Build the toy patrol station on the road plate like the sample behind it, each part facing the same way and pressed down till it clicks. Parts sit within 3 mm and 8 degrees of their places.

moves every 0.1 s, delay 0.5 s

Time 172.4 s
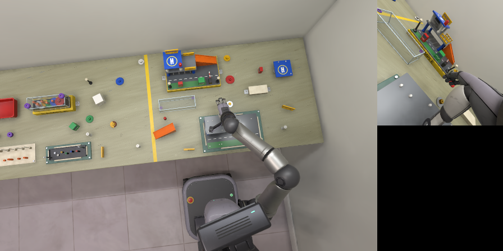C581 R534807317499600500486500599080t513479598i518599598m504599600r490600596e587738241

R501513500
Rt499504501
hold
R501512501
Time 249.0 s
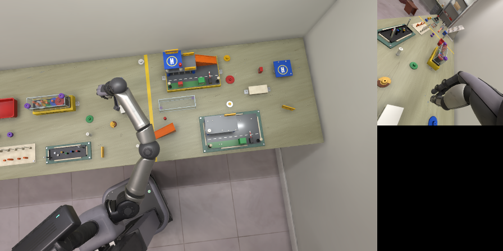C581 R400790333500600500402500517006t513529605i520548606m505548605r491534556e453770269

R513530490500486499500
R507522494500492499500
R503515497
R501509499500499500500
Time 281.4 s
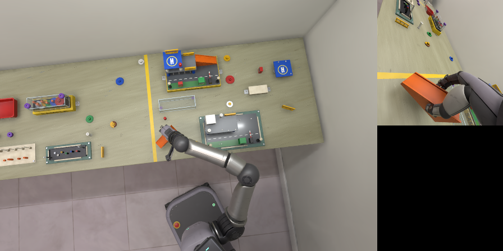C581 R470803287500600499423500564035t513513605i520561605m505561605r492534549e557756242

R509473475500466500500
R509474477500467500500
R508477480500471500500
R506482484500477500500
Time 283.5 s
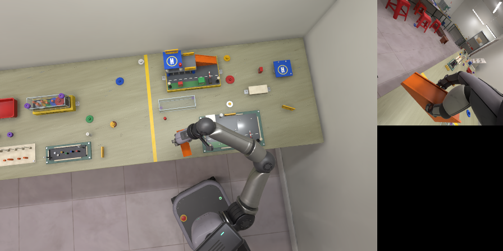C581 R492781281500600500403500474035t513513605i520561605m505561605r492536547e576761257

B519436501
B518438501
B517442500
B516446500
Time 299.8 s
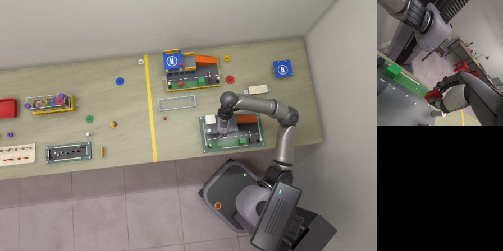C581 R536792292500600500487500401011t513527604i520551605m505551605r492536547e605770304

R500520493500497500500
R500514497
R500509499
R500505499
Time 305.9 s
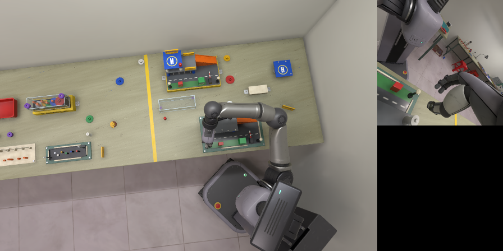C581 R519790282500600499485499401029t512518604i520560605m505560605r492533555e590766302

R497500499 B528525500
B534531500
B539535500
B543539500
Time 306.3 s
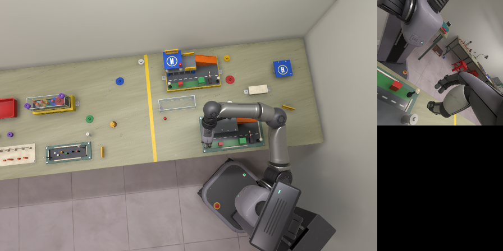C581 R518790282500600499485499401029t512518604i520560605m505560605r492533555e589766302

B546542500
B549544499
B550545499
B550545500
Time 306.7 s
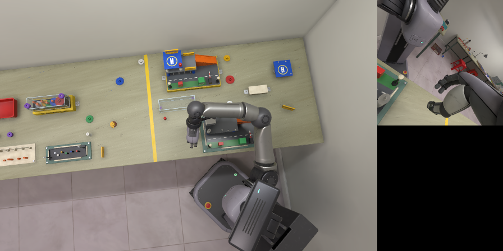C581 R499790283500600500485500401029t512518604i520560605m505560605r492533555e573766302

B548544500
B546542500
B544539500
B540535500
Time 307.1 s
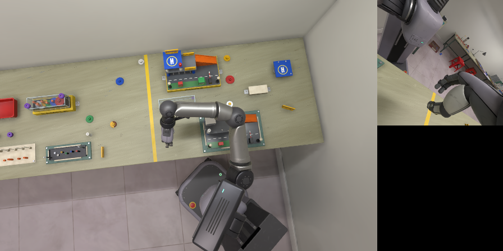C581 R471790283500600500485500401029t512518604i520560605m505560605r492533555e546766303

B534531500
B528526500
B522520500
B515514500
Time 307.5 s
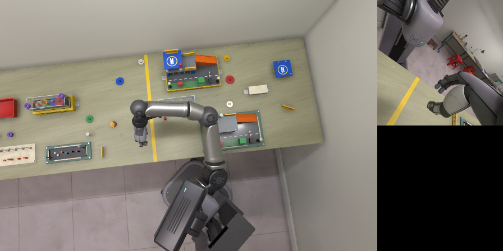C581 R439790284500600500485500401029t512518604i520560605m505560605r492533555e510766304

B508507500
hold
hold
hold
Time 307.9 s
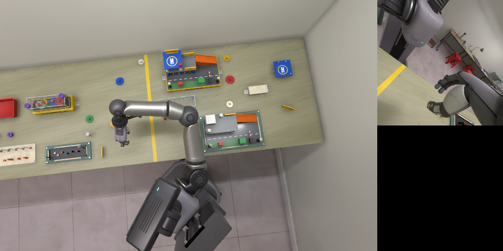C581 R422790285500600500485500401029t512518604i520560605m505560605r492533555e493766304

hold
hold
hold
hold
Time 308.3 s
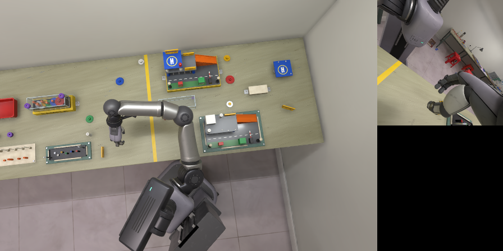C581 R419790285500600500485500401029t512518604i520560605m505560605r492533555e490766304

R488503500500506500500
R475507502500512500500
R459512504500519500500
R449514505500525500500
R442517506501528500500
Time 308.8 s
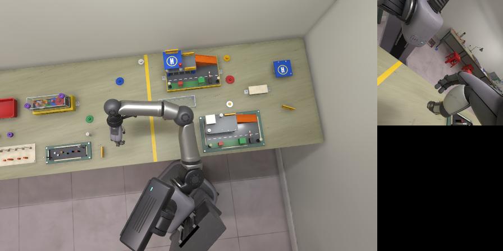C581 R419790285500600499485500401029t512518604i520560605m505560605r492533555e490766304

R440518507501530500500
R438518506501530501500
R438519507501531501500
R440520506501530501500e462507484
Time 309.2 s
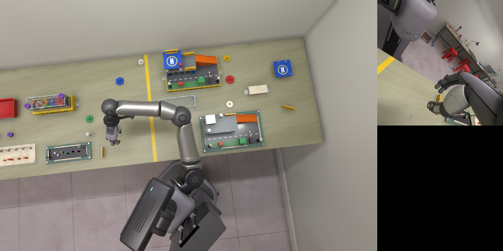C581 R412792286500600499473499404029t512518604i520560605m505560605r492533555e486766304

R443520506501528501500
R454520504500523501500
R466519503500517501500
R481517502
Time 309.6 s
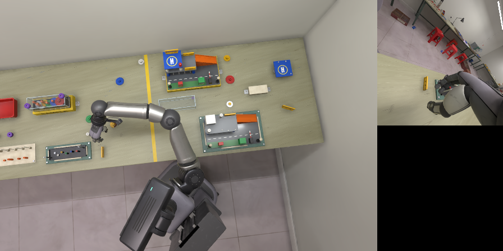C581 R391798289501600500441500419029t512518604i520560605m505560605r492533555e474766300

R492513501501504500500
hold
R500503499
hold
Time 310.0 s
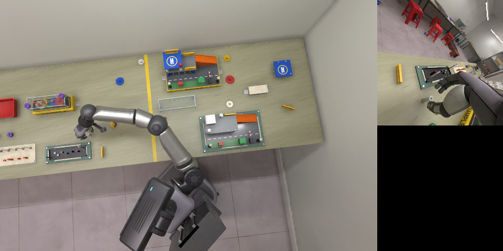C581 R371806291501600500417500444029t512518604i520560605m505560605r492533555e461768294

hold
hold
R500493508
R498487518
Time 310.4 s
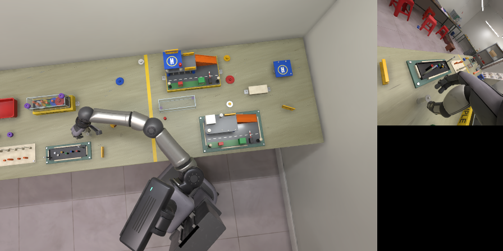C581 R366811292501600500413501451029t512518604i520560605m505560605r492533555e457771292

R497483525
R497483525
R498487517
hold
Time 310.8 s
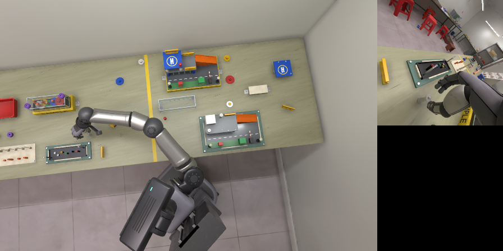C581 R366811292501600500413501451029t512518604i520560605m505560605r492533555e457771292

hold
hold
hold
R502500487
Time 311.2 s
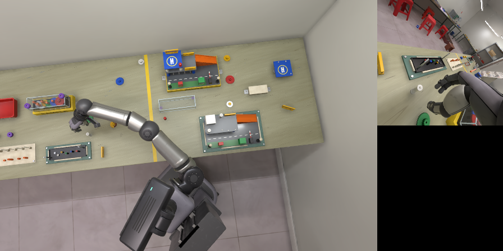C581 R365806301501600500413501451029t512518604i520560605m505560605r492533555e453772289

R503502476500501501500
R504508472
R504513476
R502516485
R501513492
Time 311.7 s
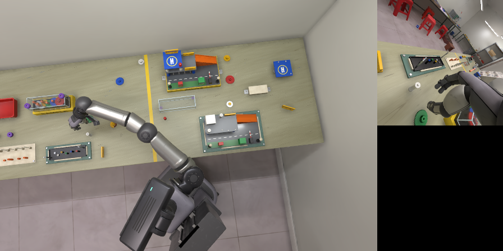C581 R365805302501600500413501451029t512518604i520560605m505560605r492533555e451772288

hold
R501503499
hold
hold
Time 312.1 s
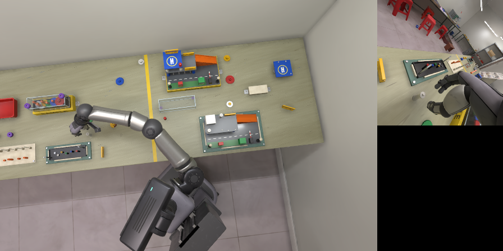C581 R366808294500600500413500451029t512518604i520560605m505560605r492533555e457770291

R500499499
R500500499
R500504499
R500510499500499500500
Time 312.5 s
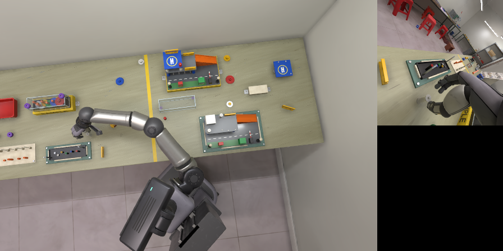C581 R366811292500600500413500451029t512518604i520560605m505560605r492533555e458770292

R501517499
R501521499t500504500i500496500m500496500
R501520499t500505500i500495500m500495500
R500516499i500495500m500495500e500509504
Rt500504500i500495500m500495500e500509504
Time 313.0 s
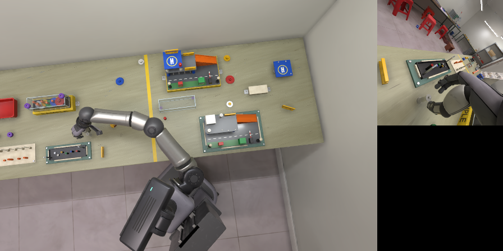C581 R366812292500600500413500451029t512518604i520560605m505560605r492533555e458771293

R500504499t500504500i500495500m500495500
Ri500495500m500495500
Rt500503500i500494500m500495500
Rt500504500i500494500m500495500
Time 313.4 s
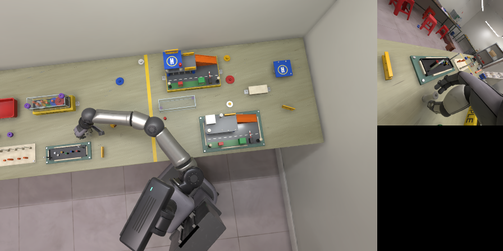C581 R366819292500600500413500451022t512522604i520556605m505556605r492533555e458774294

Rt500504500i500494500m501495500
Rt500504500i500494500m501495500
Rt500501499i500498499m500499499
R500499499t501506498i499497498m499498498
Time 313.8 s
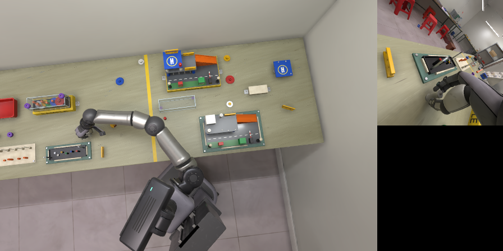C581 R366821292500600500413500451013t512526604i520551606m505551605r492533555e458775295

Rt502511496i498495497m499497497r500500498
Rt502513497i499497498
Rt502511497i500499498m500499499r500500497
Rm500499500
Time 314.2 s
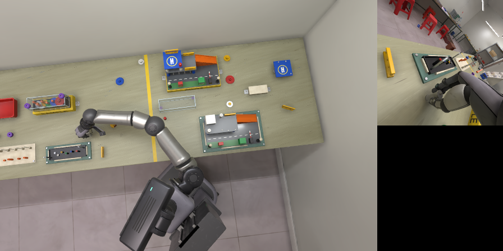C581 R366821292500600500413500451006t512527605i521546607m506546606r492533555e458775295

R501497499t502509498i499497498r500500498
R503489498t502507498i498495498m500497499r500500498
R508478498
R519468495500501500500i498493497m500496498r500500498
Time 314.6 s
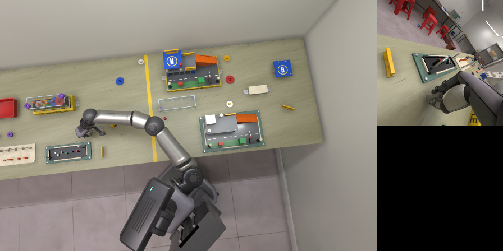C581 R366821292500600500413500451005t512527604i520544606m505545604r492534554e458775295

R531461493
R541458491500501500500t501508498r500501498
R545458490500501500500t501509497i499494498
R547459490t502511497m500496499
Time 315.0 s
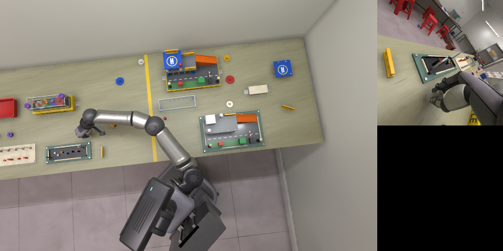C581 R367819292500600500413500451005t513529604i520547606m505546605r492534551e459773295

R547461490500501499500i499493498r500501499
R547461490500501499500m500496498
R545463490500501499500i498493497m500495497
R539468491500501500500
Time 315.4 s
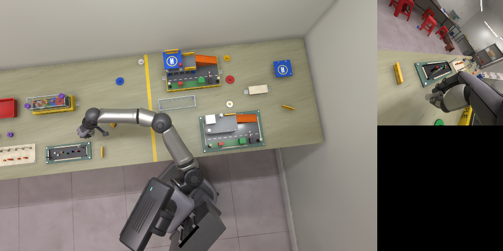C581 R376808290499600500413500452005t513529604i520546605m505546605r492534549e469766297

R530475492r499501499
R517485495
R507493497
hold
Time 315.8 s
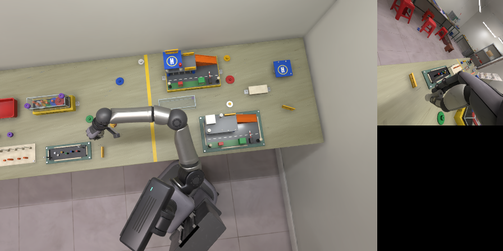C581 R392794287500600500412500453003t513530604i521546606m505546605r492535548e485757299

hold
B499499500
B496495497
B491488492
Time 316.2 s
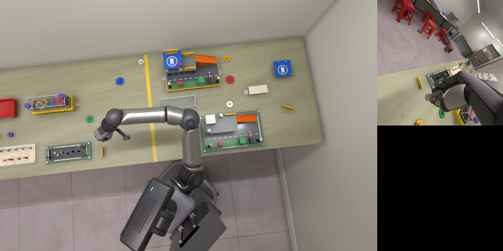C581 R404784285499600500411499454004t513530604i521546605m505546605r491536547e496754298

B484480486
B477472480
B472465476
B467460472
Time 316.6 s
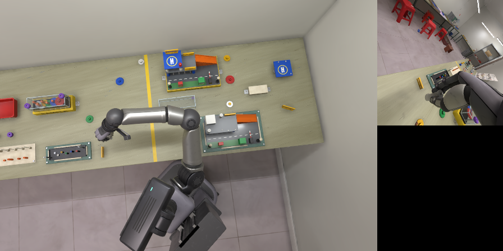C581 R405784284500600500411500454004t513530604i521546605m505546605r491536547e498754298

B463456468
B460452466
R501499498500501500500 B458450465
B458450464
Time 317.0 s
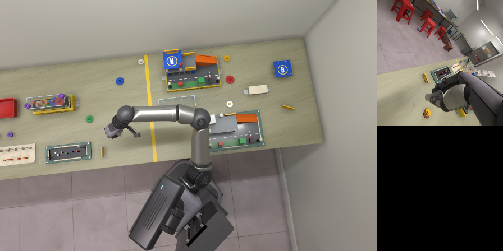C581 R418784289500600500410500457004t513530604i521546605m505546605r491536547e511754299

B458450464
B460452466
B463456469
B468461472
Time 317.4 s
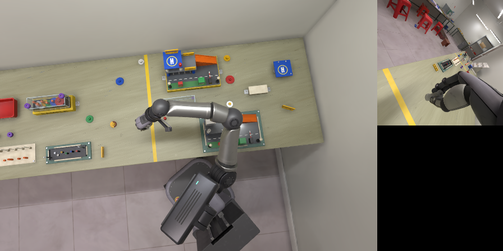C581 R452784297500600500406500466004t513530604i521546605m505546605r491536547e545754299

Rt500510496i498494498m499496498 B472466476
R498500500 B478473481
B484480486
B491489491
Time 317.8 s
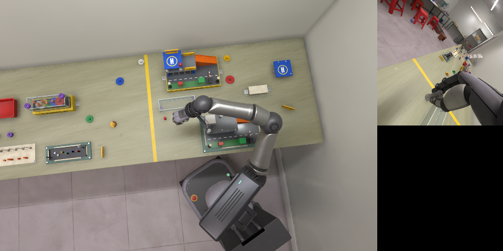C581 R492784303500600500403500477004t513530604i521546605m505546605r491536547e585754294

hold
hold
hold
hold
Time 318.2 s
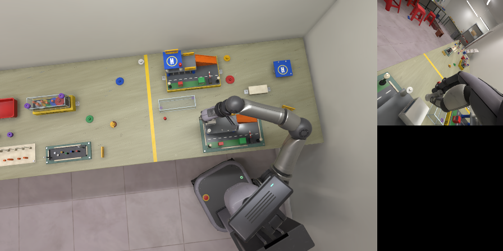C581 R522784304499600500401499485003t513530604i520546606m505546605r491536547e614754287

hold
hold
hold
R507505494
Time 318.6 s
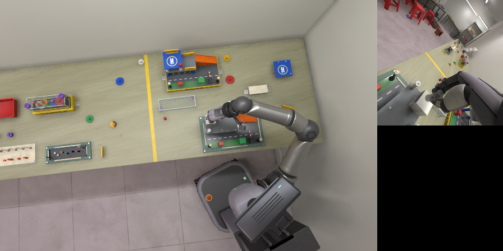C581 R524784304500600500401500486003t513530604i520546606m504546605r491536547e616754287

R515512488501501501500
R525520481501501502500
R529524478501501503500
R525525480501501502500
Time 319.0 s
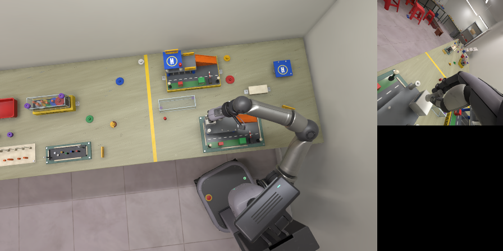C581 R525784304500600500401500486003t513530604i520546606m504546605r491536547e616754287

R517523486
R508519492
R503514497500500500500
R500509499
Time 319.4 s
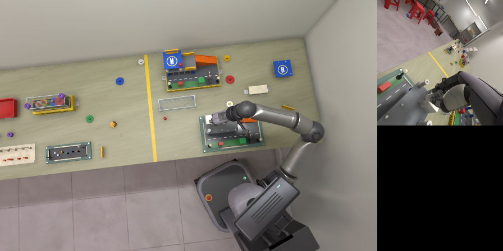C581 R531789300498600501401498487003t513530604i520546606m504546605r491536547e623756285

R499505499
R499502499
Ri498492497
hold
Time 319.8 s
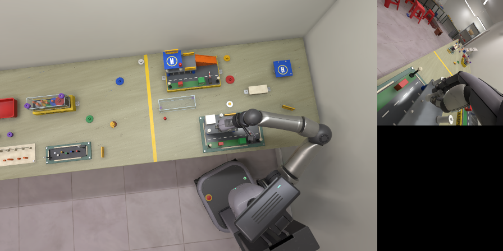C581 R536797295497600502401497488003t513530604i520546606m504546605r491536547e632760283

hold
R501500500500500501500
R502501501499500503500
R503502501499500503500
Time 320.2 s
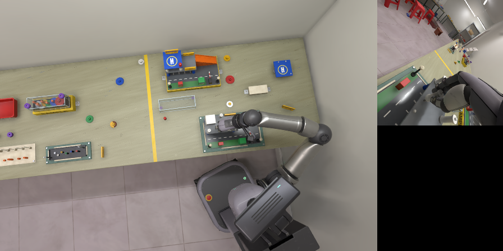C581 R537799295496600502401497488003t513530604i520546606m504546605r491536547e633761283

R503503500499500503500
R502503499
R501503500
R500504500
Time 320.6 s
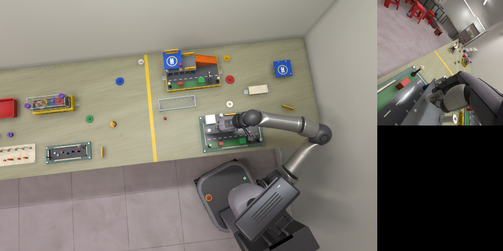C581 R537799295496600502401496488003t512530604i520546606m504546605r491536547e633762283

R499505500
R499505499
R499504499
hold
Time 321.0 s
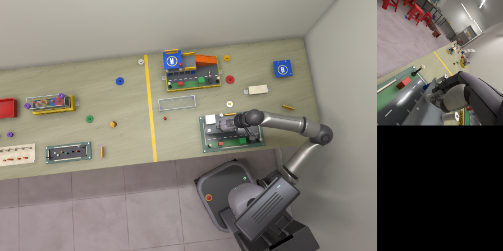C581 R538800295492600501401492488003t512530604i520546606m504546605r491536547e636764283

hold
R500501500
R499500500t500507498i499494498m500497499
Rt500502500i500498500m500499500
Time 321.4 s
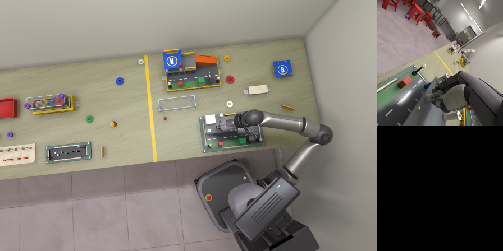C581 R538802295492600501401492488003t512530604i520546606m504546605r491536547e636764283

Rt500499500i500501500m500501500
Rt500498500i499502500m500502500
Rt500497500i500503500m500503500
Rt500496500i500504500m500505500
Rt500492500i500511499m500511500r500499504
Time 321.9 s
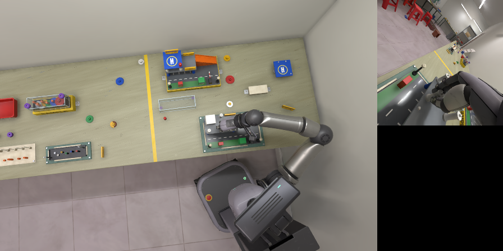C581 R538802296492600501401492488003t512530604i520546606m504546605r491536547e636764283

Rt500495500i499509499m500509500
Rm501505500r501499504
Ri500502500r501499504
R500498499r500499504
